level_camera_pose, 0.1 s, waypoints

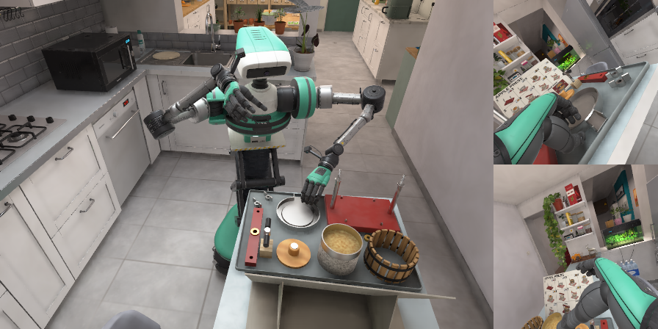R 31 394 810, 76 44 -48, -37 -32 -87, 96, tips 15 -12 123, 21 106 124, 4 106 125, -13 107 122, -28 104 102. L 232 796 856, -25 91 -34, 52 42 74, 22, tips 15 -28 125, 21 -65 126, 4 -65 125, -12 -66 122, -28 -68 109. Base. Camera 826, 0 59 81, 100 0 0
R508598453576544452463468413096t500500500i500500500m500500500r500500500l500500500 L558699464475591466552542574022t500500500i500500500m500500500r500500500l500500500 B500500500

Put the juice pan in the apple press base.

L558700464476591466552542574022
